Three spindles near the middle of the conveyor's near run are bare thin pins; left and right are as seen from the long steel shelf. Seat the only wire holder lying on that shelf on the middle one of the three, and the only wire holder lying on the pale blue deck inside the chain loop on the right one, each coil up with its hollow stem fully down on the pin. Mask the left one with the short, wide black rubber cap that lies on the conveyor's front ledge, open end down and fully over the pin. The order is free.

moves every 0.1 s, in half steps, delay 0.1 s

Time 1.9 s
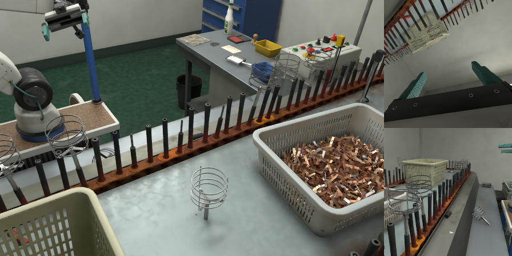C535 R407585485532507406592476530110

hold
R500506500506504501500
R500516498514512502500
R497528496523518503500
R497536494529524504500
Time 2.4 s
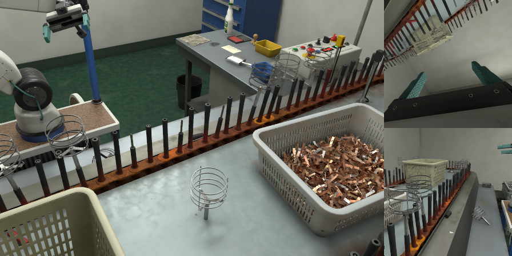C535 R406590484522520405595474517110

R497542492535528505500
R497550494539532504500
R495554493540536500500
R497556492540540498500
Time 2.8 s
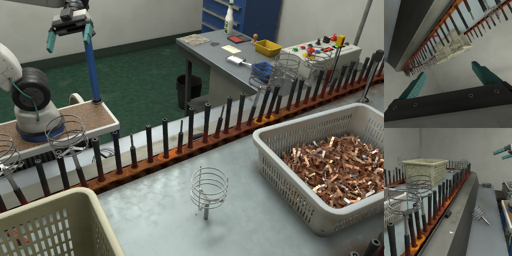C535 R406600483501544410596475489110

R497558490538540495500
R499560490535542493500
R499560490535542491500
R503558490533544489500
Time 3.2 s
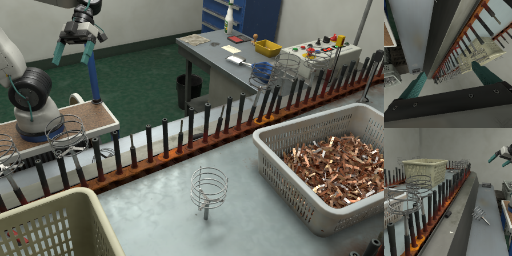C535 R405613480477568430585479452110

R500560488529546490500
R502560488527546490500
R504560487525546488500
R506560487524548486500
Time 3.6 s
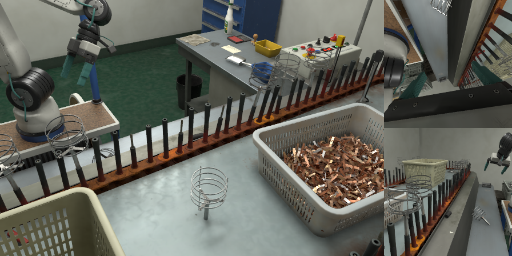C535 R406626477463583457560486422110

R506560487522548487500
R506560487520550487500
R508558489518550487500
R510556488516550486500
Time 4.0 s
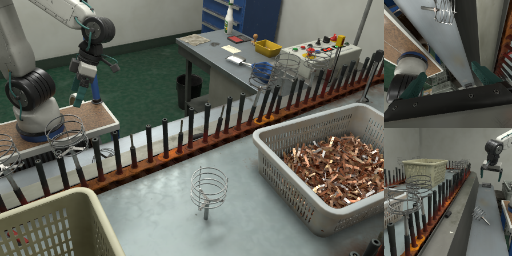C535 R408640475461591487525496403110

R512554488514550488500
R512554486512552488500
R514554486512554488500
R514552488512552488500
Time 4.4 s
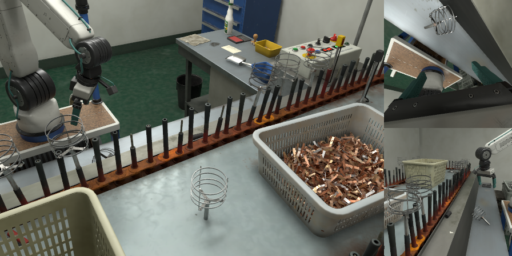C535 R410652472469595511484506401110

R516552488512552488500
R516550486511552490500
R516550486509554491500
R518548487509554491500
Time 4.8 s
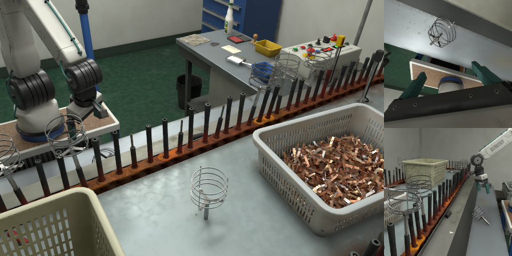C535 R414664469485595529447517417110

R518546485509554493500
R520548485507554493500
R520546485507554493500
R518544485507552495500
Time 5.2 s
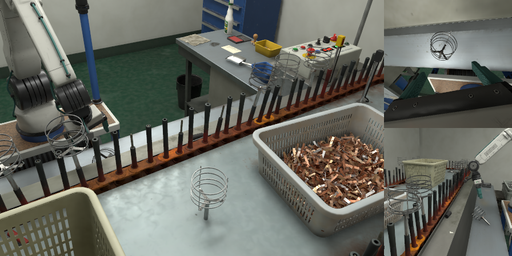C535 R418674465505593537419525447110

R516540486505546495500
R514532488505538495500
R509522491503526495500
R505514495502516498500
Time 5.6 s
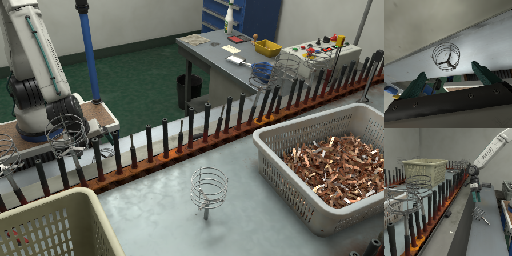C535 R421682462519591538408530475110

R504506499500510500500
R502504500500504500500
hold
R500500500
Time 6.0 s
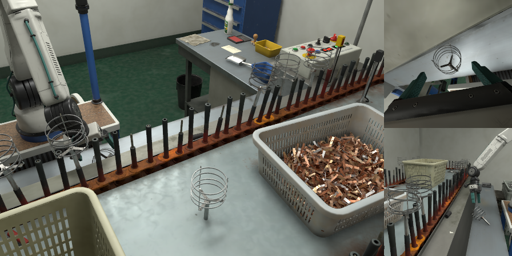C535 R422683462520591537407530478110

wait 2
R500502502
R503514508
R506530515
R509544523
R512552525
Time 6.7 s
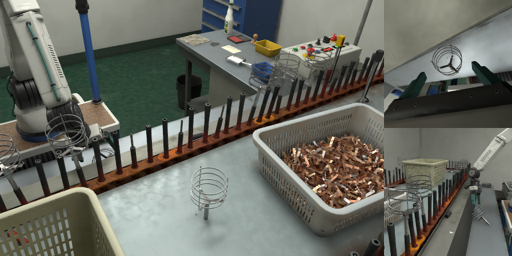C535 R423687465520590537407530478110

R514556524
R512554525
R511542519500498498500
R508530513
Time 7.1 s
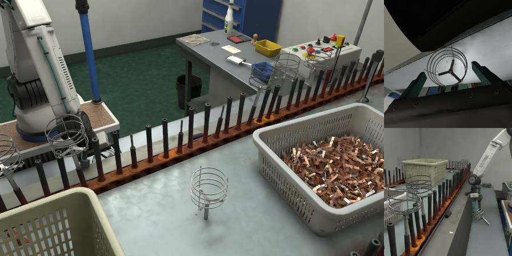C535 R426699470520590538407530478110

R503520508
R501510504
R500504502
hold
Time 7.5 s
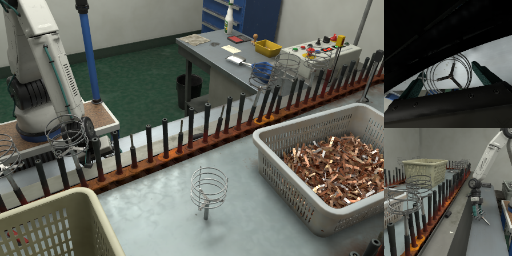C535 R427703471521590538408531477110

hold
R500498500500500500460
R500498500500500500460
R500500500500500500460
hold
R500500500500500500460
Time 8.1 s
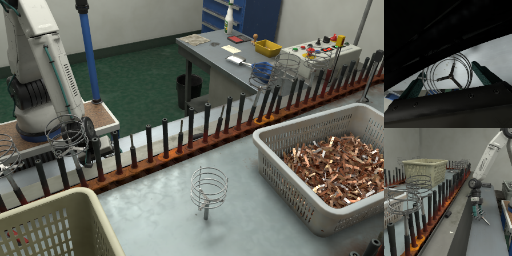C535 R427703471521590538408531477091

R500500500500500500490
R500496502500500500490
R499484504500500500490
R497472505
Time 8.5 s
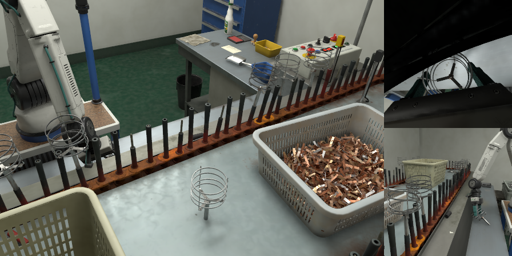C535 R427703472521590537408530477091

R495460507
R495454509
R495462507
R496478503
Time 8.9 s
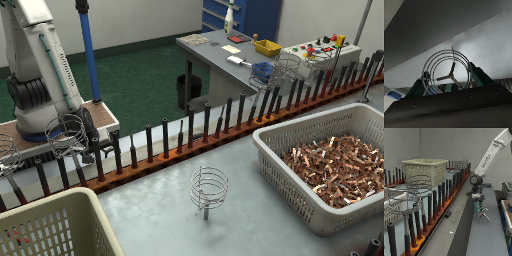C535 R426694473521591537408530477091

R498490502
hold
hold
hold
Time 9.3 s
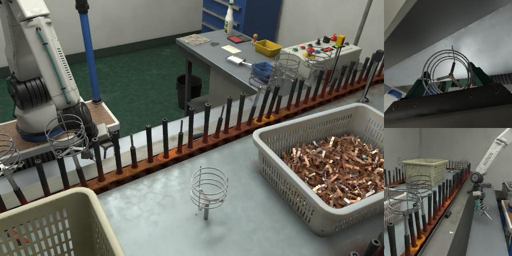C535 R425692474521590537408530477091

R510480501496498499500
R520458501489494495500
R527442502485490492500
R535432501483486492500
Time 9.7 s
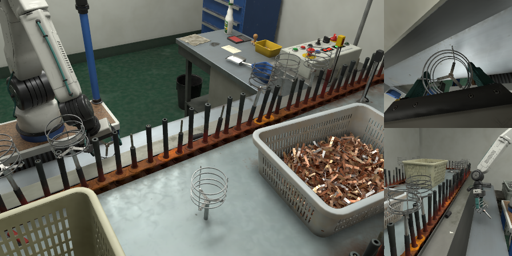C535 R429684474522592532410531471091

R544422500478486491500
R552416498476484489500
R558412496478484489500
R561414491480486491500
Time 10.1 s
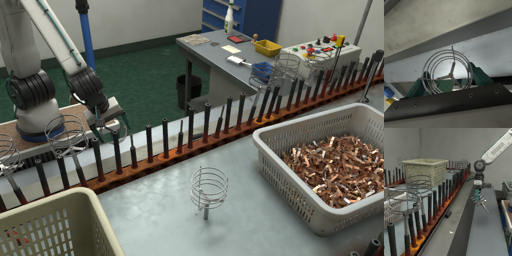C535 R440666473525595518416531455091

R565416489480486491500
R569420488480486491500
R571422486480486491500
R570422484480486491500
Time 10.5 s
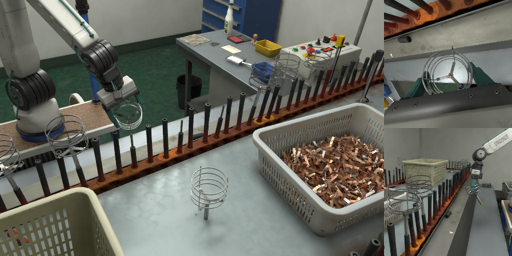C535 R455648470530595507424528442091

R572424481480486491500
R574424479480486491500
R573426473480486489500
R573426471478486489500
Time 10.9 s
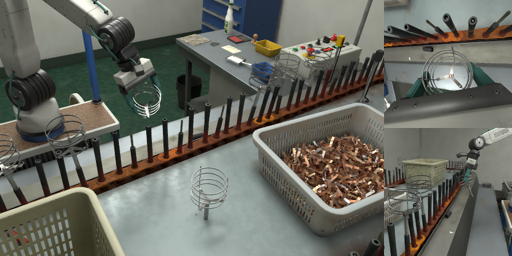C535 R473629465538592494434523428091

R572426465476486489500
R571426459476484489500
R566432454476484489500
R564436452476484487500
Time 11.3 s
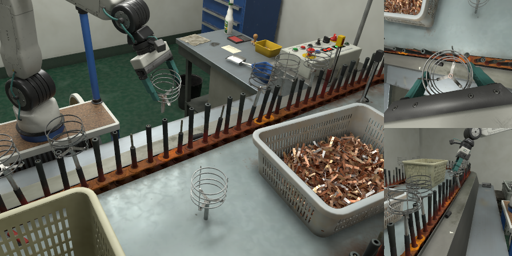C535 R487615457545588484443514419091

R554450454478486489500
R542466457480488491500
R532480469485490492500
R521490481491494495500
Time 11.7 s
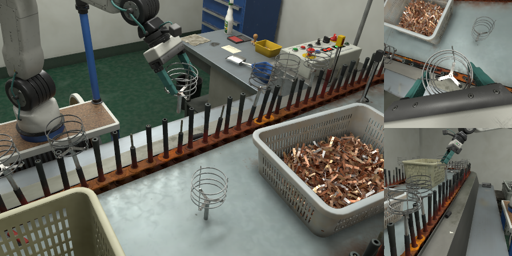C535 R497607448553582477452506412091

R511502490496496499500
R501504496498498498500
R500504500
hold
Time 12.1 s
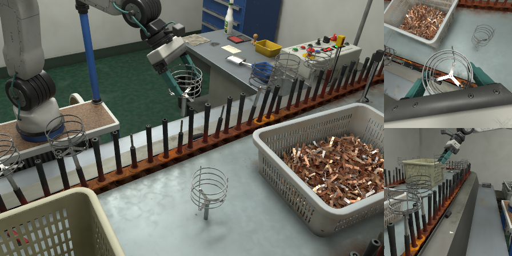C535 R499607446554581476454504411091

hold
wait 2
R498500500
R496504503500500502500
R497506505
